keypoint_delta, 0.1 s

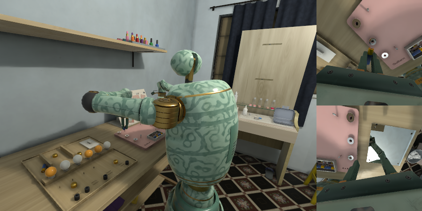R 40 356 1189, 0 100 1, 24 -1 97, 61. L -198 393 894, 0 100 0, 100 0 -2, 13. Base. Camera 500, 1 26 97, 100 -5 0

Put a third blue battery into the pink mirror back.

R500500500 L560500522486499498512499504 B500500500
